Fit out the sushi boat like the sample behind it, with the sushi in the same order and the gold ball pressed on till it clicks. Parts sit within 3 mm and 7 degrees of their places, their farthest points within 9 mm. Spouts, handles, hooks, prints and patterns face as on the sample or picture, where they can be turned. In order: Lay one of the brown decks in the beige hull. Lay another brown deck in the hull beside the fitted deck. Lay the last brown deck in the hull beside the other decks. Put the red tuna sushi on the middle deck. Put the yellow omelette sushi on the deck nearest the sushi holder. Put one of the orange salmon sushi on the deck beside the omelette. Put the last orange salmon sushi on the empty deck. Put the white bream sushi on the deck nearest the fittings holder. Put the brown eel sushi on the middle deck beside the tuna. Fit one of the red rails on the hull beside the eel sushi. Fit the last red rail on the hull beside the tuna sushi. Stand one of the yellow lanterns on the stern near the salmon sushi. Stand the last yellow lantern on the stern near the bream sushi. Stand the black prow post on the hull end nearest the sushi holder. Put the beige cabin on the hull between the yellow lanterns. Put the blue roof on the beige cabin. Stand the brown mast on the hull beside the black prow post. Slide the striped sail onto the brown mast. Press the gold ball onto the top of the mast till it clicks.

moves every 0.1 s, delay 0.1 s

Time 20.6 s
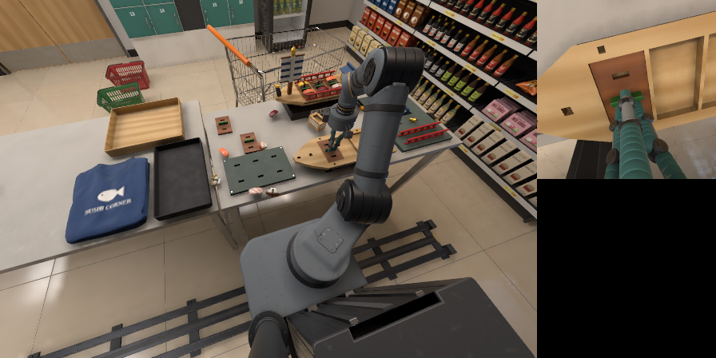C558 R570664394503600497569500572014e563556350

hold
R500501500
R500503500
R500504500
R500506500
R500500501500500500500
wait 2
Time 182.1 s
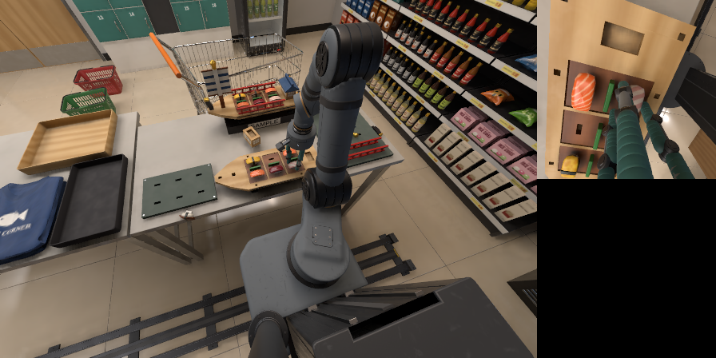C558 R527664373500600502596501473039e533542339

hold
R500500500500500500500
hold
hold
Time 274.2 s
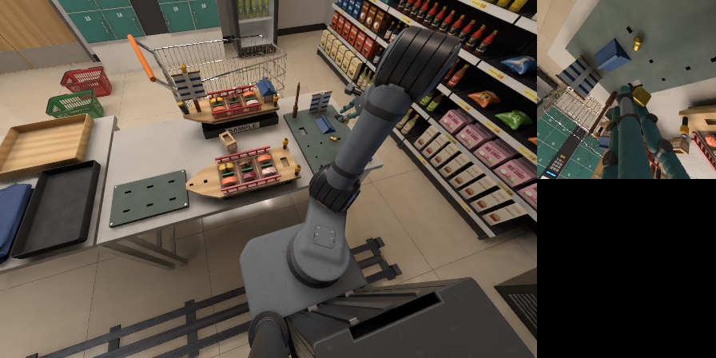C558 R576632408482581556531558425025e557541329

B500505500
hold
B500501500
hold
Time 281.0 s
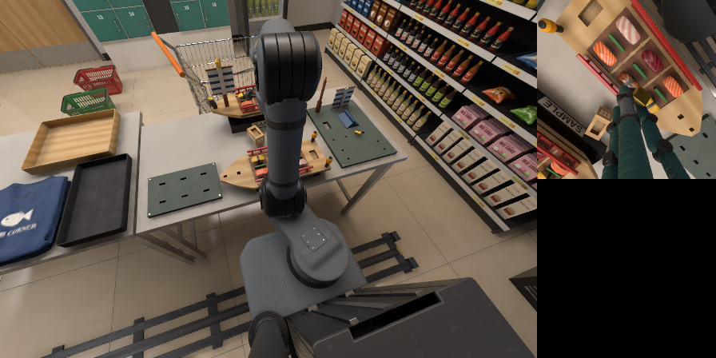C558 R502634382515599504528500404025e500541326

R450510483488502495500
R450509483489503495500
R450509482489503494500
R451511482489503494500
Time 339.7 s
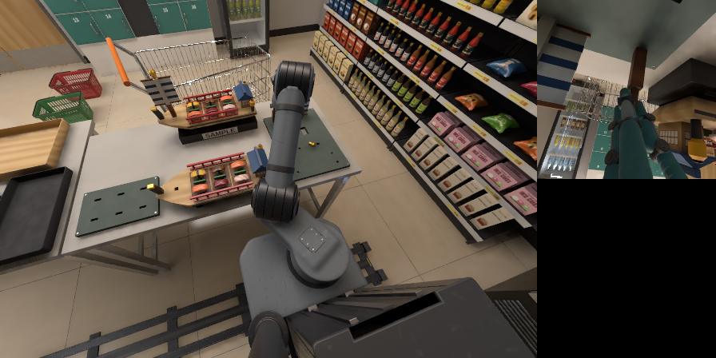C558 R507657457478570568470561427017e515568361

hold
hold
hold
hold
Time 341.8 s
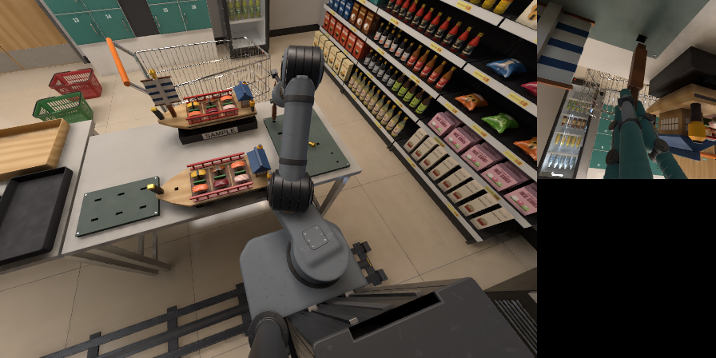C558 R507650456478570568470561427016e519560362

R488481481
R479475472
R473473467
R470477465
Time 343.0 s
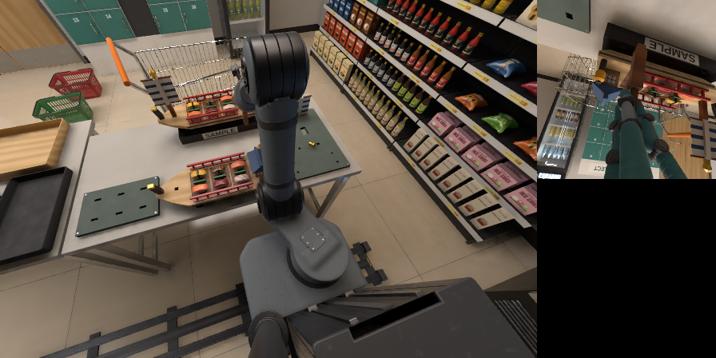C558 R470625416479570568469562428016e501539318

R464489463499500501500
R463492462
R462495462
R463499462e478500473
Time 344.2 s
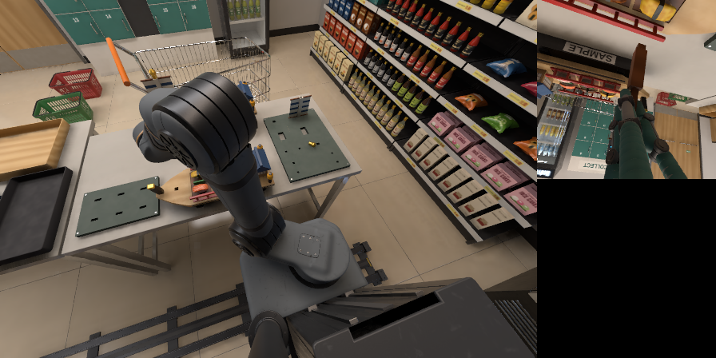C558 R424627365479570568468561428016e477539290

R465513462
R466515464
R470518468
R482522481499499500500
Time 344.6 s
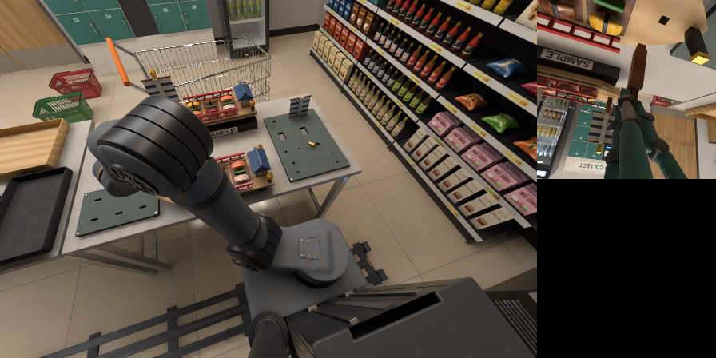C558 R407634348480570568468561428016e464543284

R493522493498499499500
R498514499
R500504500
hold
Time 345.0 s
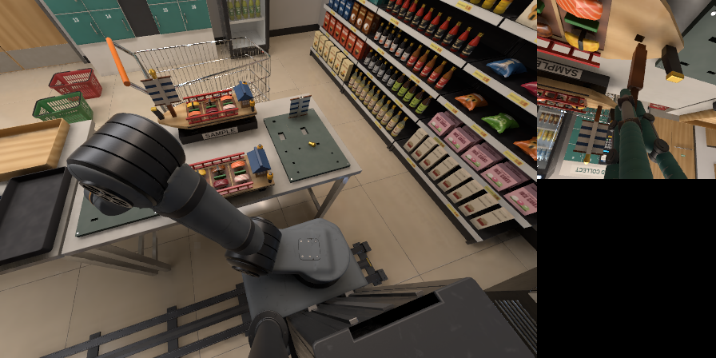C558 R405640346480572567469560426016e459546284

hold
hold
R502502500
R503503499
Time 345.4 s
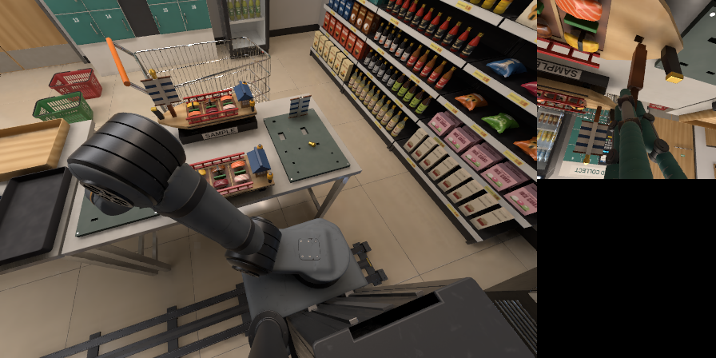C558 R406640346480572567469560426016e459545284

R503503499
R503504499
R502504499
R501505499
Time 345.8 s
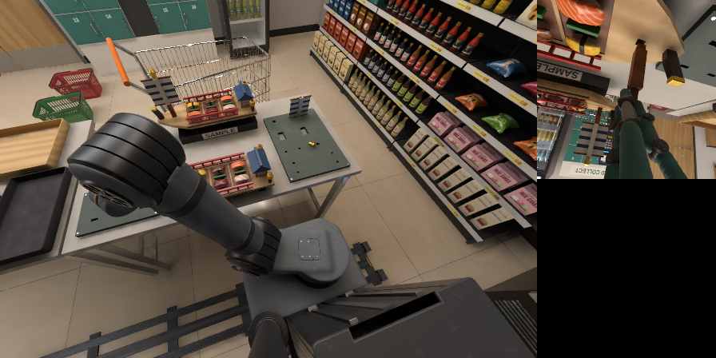C558 R407642345480571567469560426016e459546285

R500505499
R500505500
R500505500
R500505500
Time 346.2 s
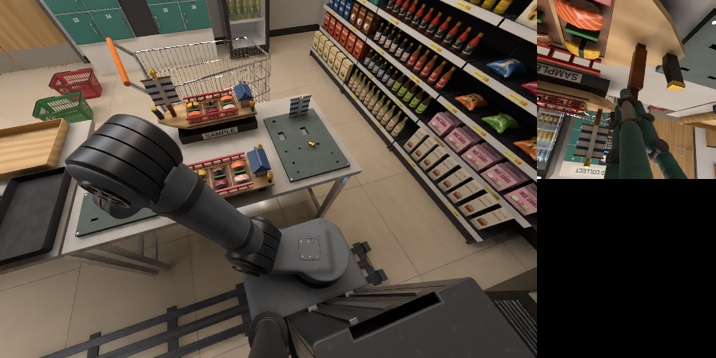C558 R407644345480571567469561427016e458546285

R500506500
R500507499
R500508499
R500508500
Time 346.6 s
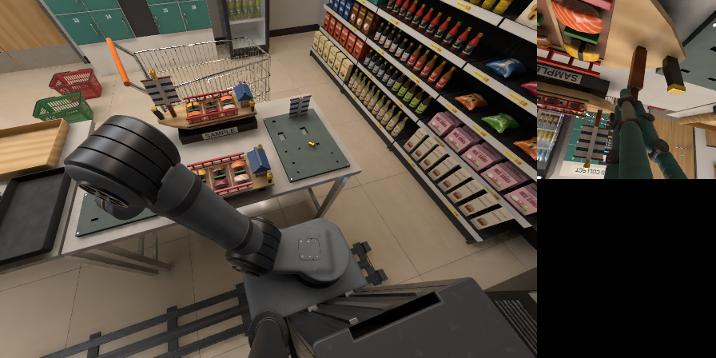C558 R407646345480571568469561427016e456547285

hold
R499500500500500500500
hold
R500500500499500500500
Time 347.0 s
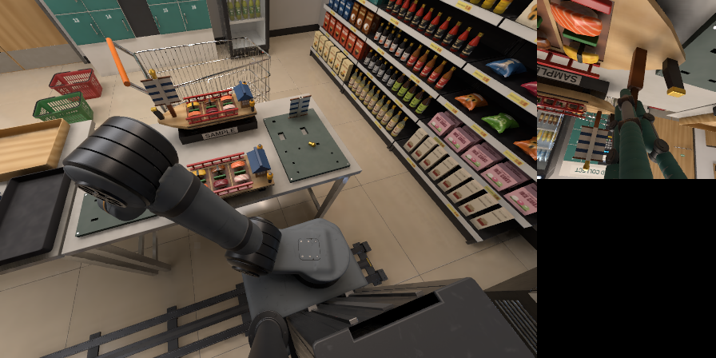C558 R407646345480571568470561427016e456547285

hold
hold
hold
R500500499500500500514
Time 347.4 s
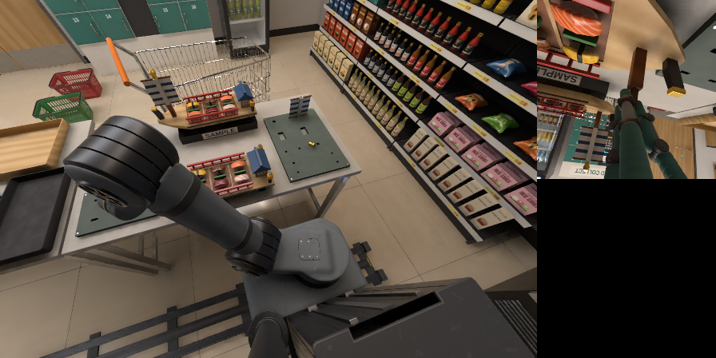C558 R407646345480571567469561427016e456547285

hold
hold
hold
hold
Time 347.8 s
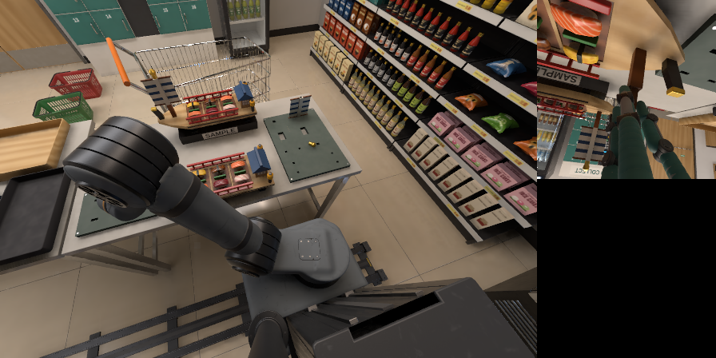C558 R407646345480571567469561427030e456547285

hold
hold
R501495496
R503488488
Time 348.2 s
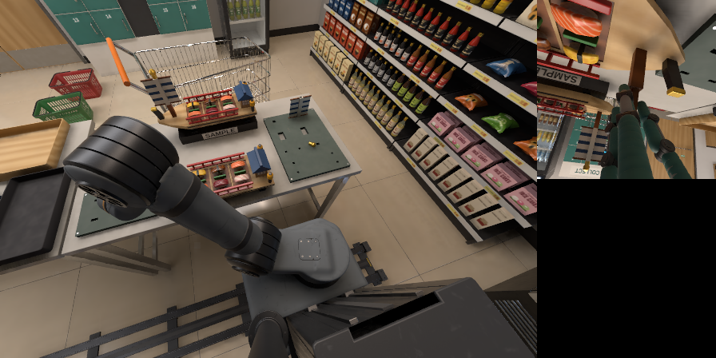C558 R407645344480571567469561427030e457547284

R505482483
R506480481500501499500
R506480482
R506479482
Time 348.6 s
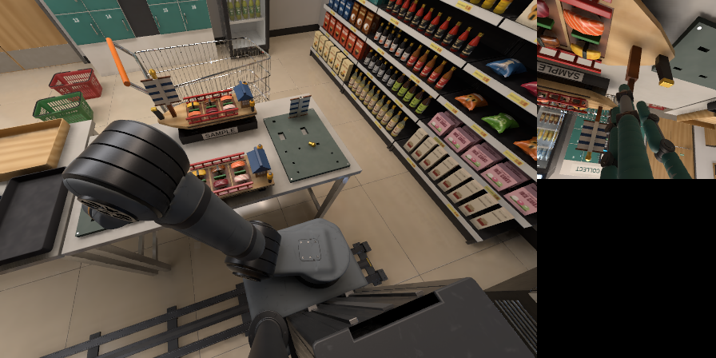C558 R409637337480571567469561427030e465543278

R515482488
R527485499500500500516
R537488512500498498500
R543491522501496496500
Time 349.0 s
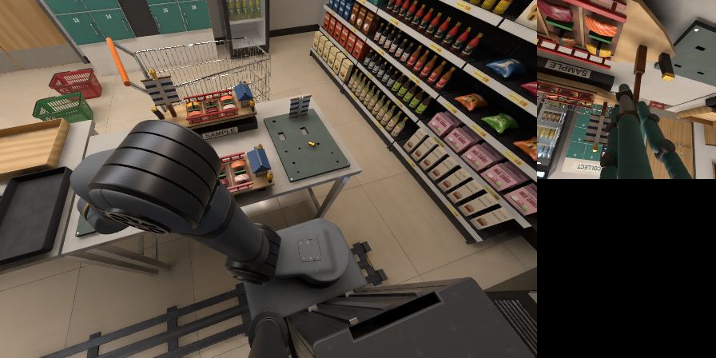C558 R423629337480571567472561426040e478539275

R544494530502493493500
R541495536503491490500
R535497535503490489500e523499507
R530498531502491490500e511500496
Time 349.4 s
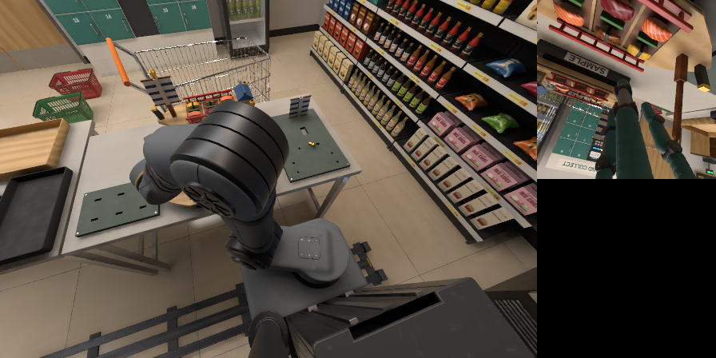C558 R438628349479571567489566426046e493537279

R527497527502492492500e502500490
R530496529503491491500e500500492
R536497535504490489500e500501499
R539497538504489489500e499500506
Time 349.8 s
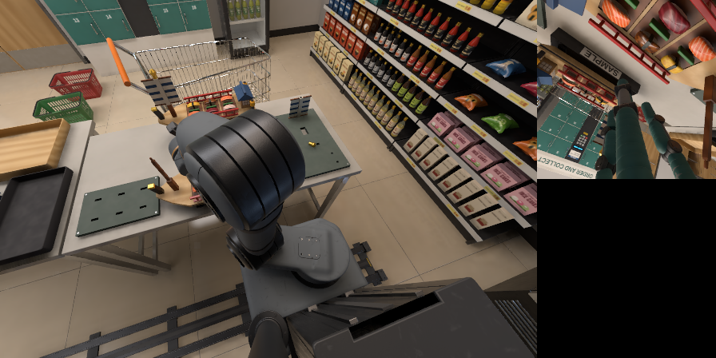C558 R454626365480572567512570429046e494537277

R540497538504489489500e497499512
R538499534503490490500e499500517
R535500531503491491500e501500521
R535500532503491491500e500500524
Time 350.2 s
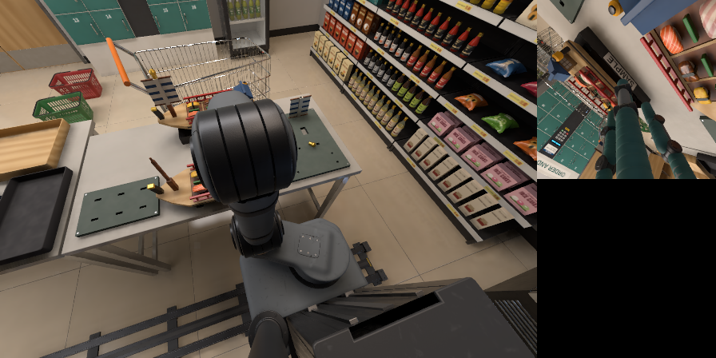C558 R467626378479572566530569434046e493537284

R540501535504489489500e500500530
R543504534503489489500e503502534
R543505533503490490500
R542507532504490491500
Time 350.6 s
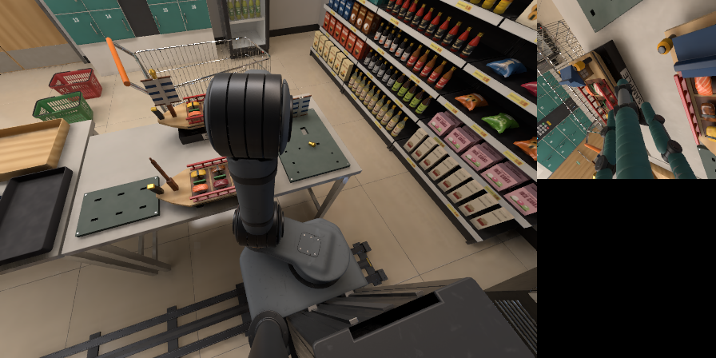C558 R488628395479572566553566446046e495538299

R542507533504490491500
R543507532503491490500
R543507532503491490500
R542507532503490491500
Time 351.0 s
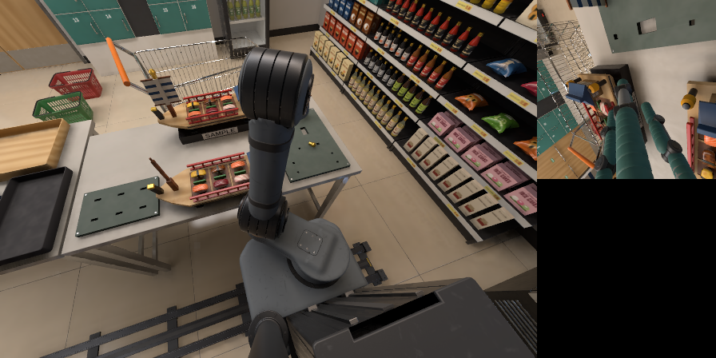C558 R506632410479572567569559458046e505541316

R541509532503490491500
R541510533503491491500
R539512533504491491500
R538515534504491492500
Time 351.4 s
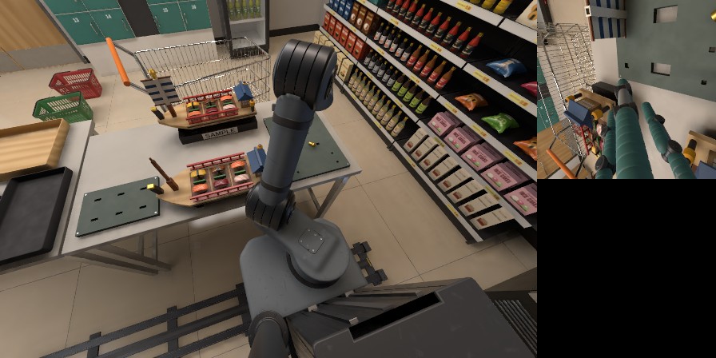C558 R524637424479572566582550472046e517547332

R536518534503492492500
R532520532503493493500
R526519528503494494500
R522517525503494494500
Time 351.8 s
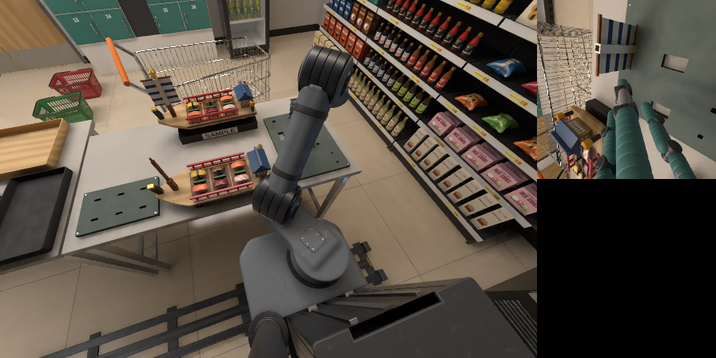C558 R538645438478572566589542483046e530556347

R520518524502495494500
R518518523502496495500
R516516520502496496500
R511511515502497497500
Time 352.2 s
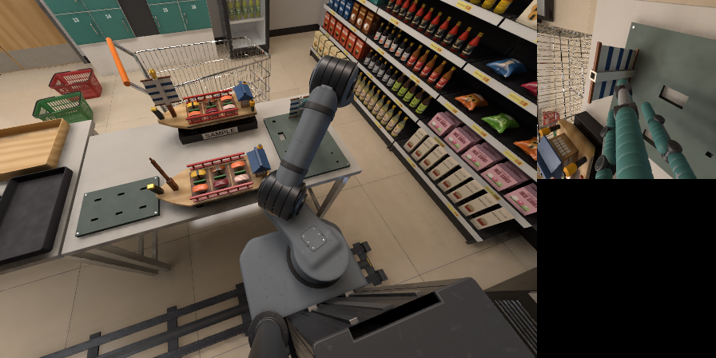C558 R545652446479572566593537490046e537565356

R505505507
hold
hold
hold
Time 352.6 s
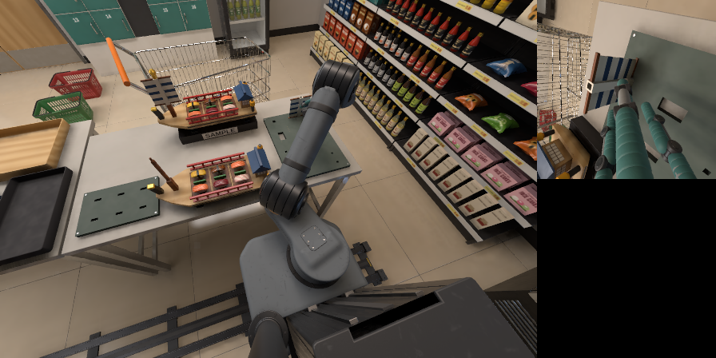C558 R547654448479571567593536491046e539567357

R496499507
R493499512
R492500514501500500500
R493501514
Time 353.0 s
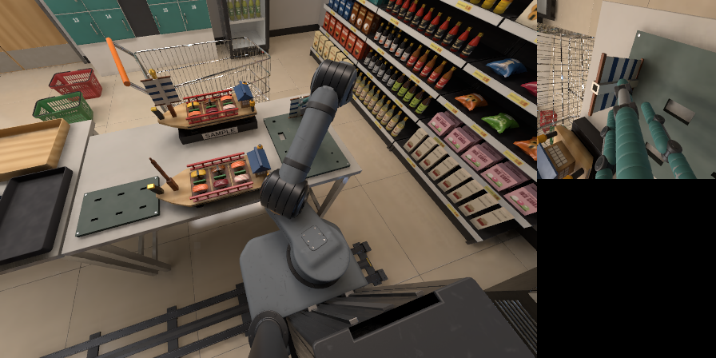C558 R544653452479571567593536491046e538568359

R494502514
R495503514
R496504514
R496504513
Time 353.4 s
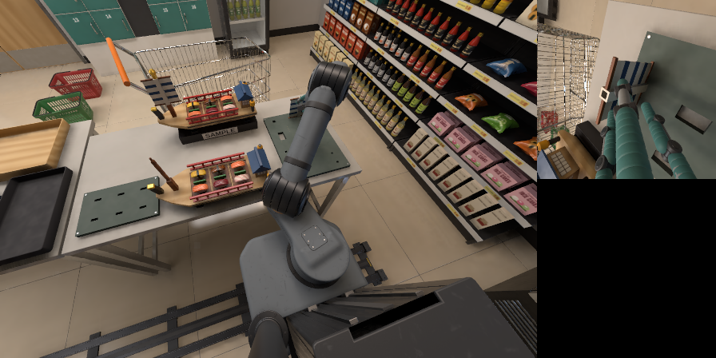C558 R542655459479571567593536492046e537571364

R497502508
hold
hold
R500500499500500500460
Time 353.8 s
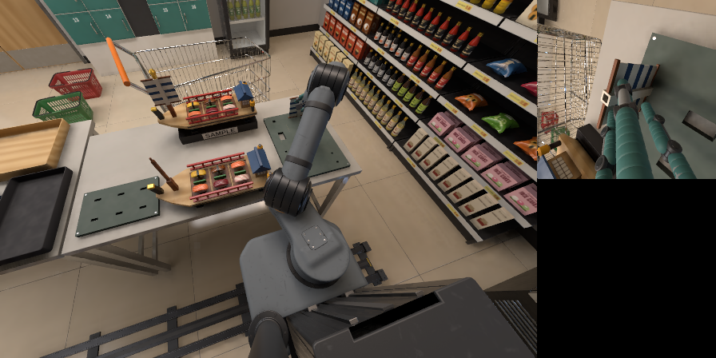C558 R541655460479571567593536492046e537572365

R500500500500500500490
R500500500500500500460
R500500500500500500460
hold
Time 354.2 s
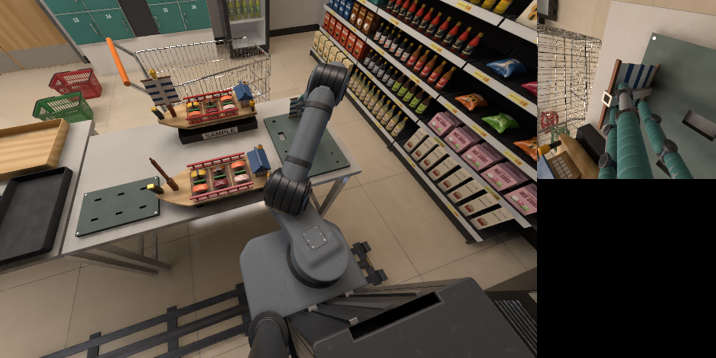C558 R541655460479571567593536491028e537572365

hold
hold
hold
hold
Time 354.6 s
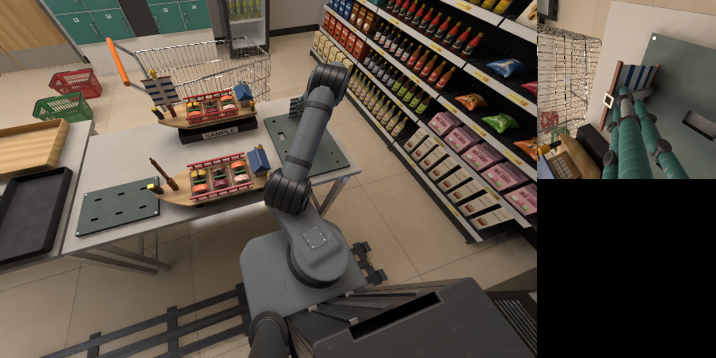C558 R541655460479571567593536492022e537572365

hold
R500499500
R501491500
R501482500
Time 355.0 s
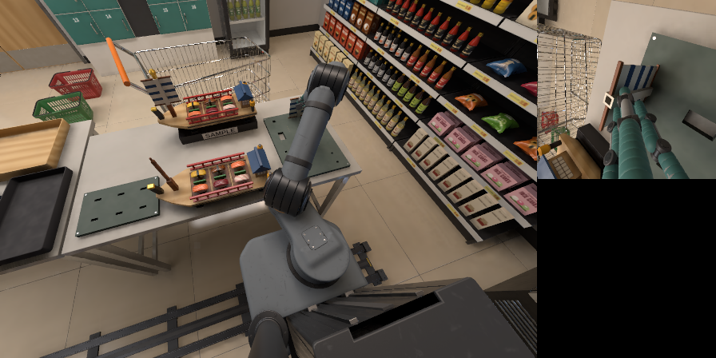C558 R542653460479571567593536491022e537571364

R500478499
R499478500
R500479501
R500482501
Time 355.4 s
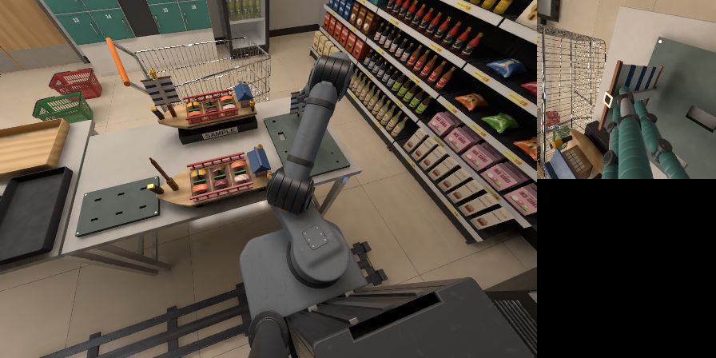C558 R541644460479571567593536491023e537565362

R500489500
hold
hold
hold
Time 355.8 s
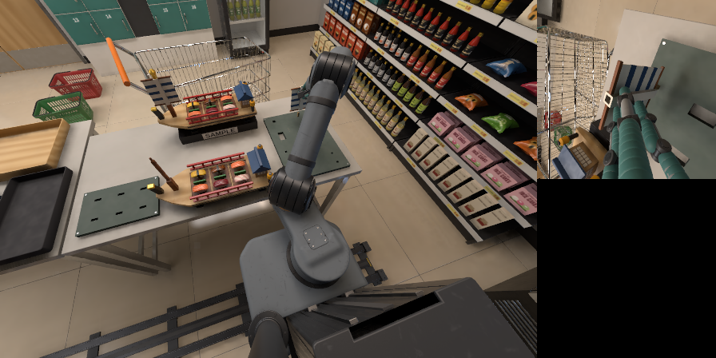C558 R541642460479571567593536492021e537564362

hold
hold
hold
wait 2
R494489494
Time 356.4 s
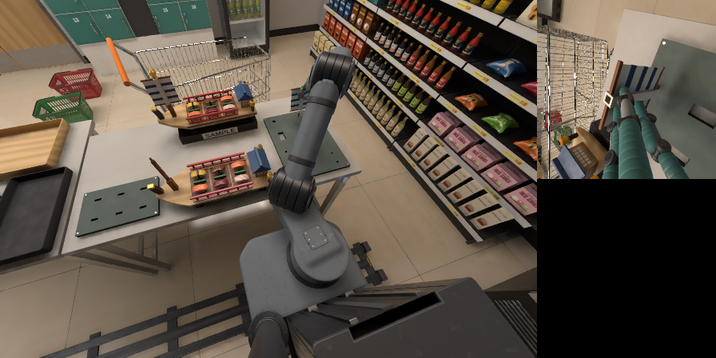C558 R541642460479571567593536492021e536564362

R487476488501500501500
R480465482
R477460479501500500500
R475460478
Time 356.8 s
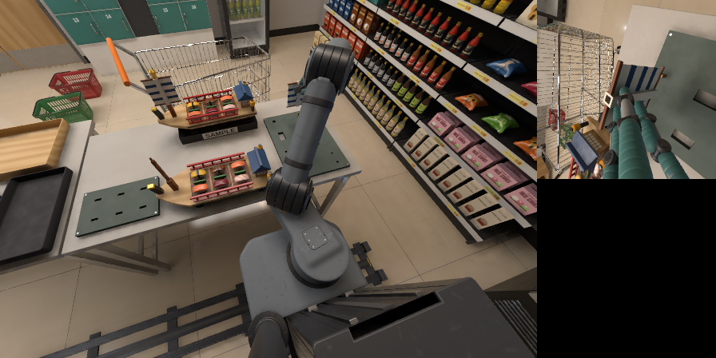C558 R533628453479569569593537492021e529554352

R474460477
R471463475500500501500
R468466472501500501500
R466471470
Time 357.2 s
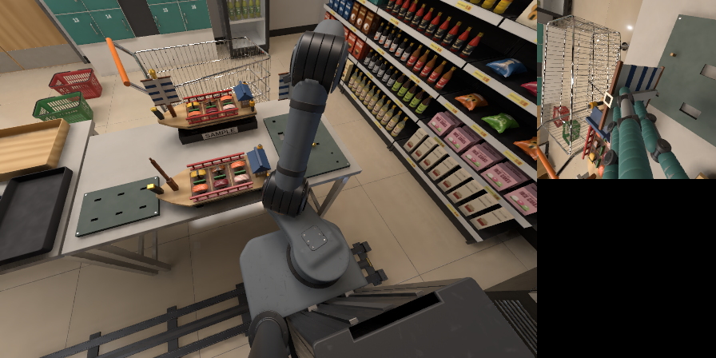C558 R519610440478568570592537492021e519545337

R464476468
R462482466500499500500
R461487465
R460490465501500500500
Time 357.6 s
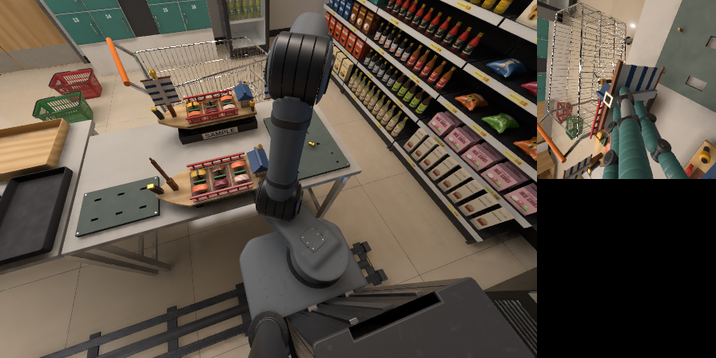C558 R505603427478567571592538493021e508539319

R460491465
R460491465500500501500
R460491465
R461492465500500500500
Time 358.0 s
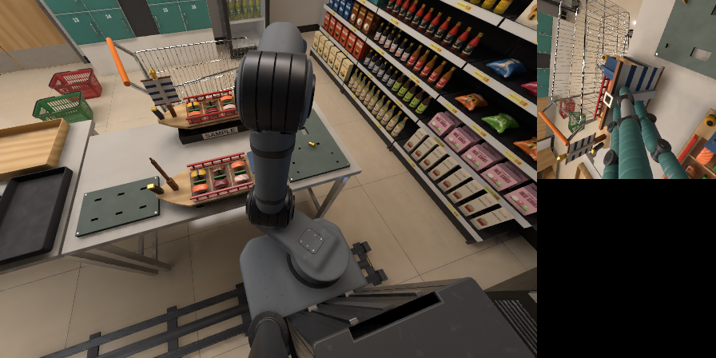C558 R487599411478566572592539493021e499537302

R460492464
R460491464500500500500
R460491465
R460491466501500500500
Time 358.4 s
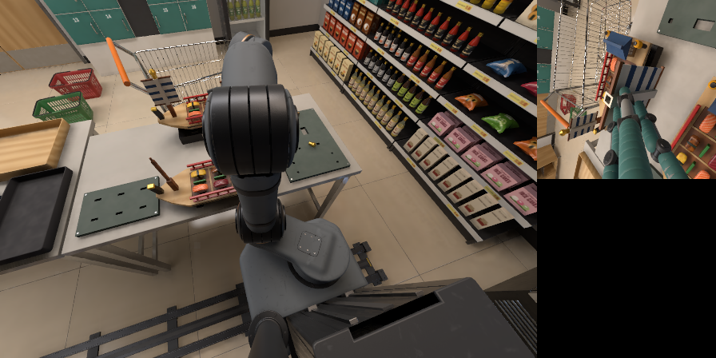C558 R470595396478566572592538494021e494537285

R460491465
R460492464501500501500
R460492465
R460492465
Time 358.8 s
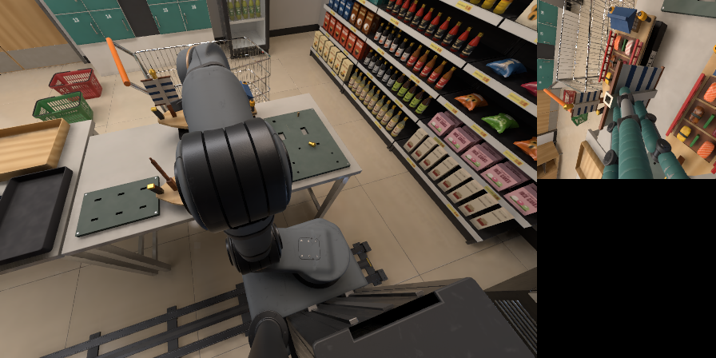C558 R452592380477565573592539494021e491537273

R460491465
R460492465501500501500
R460494464
R459496464
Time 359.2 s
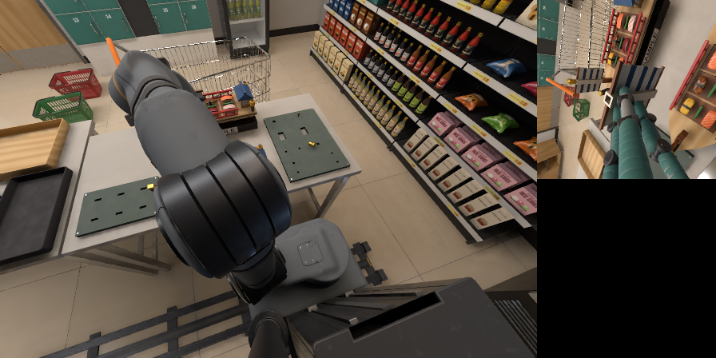C558 R432588362477564573592539494021e490538266

R459499465501500501500
R462502467
R466504470e488501499
R469505473e488501503
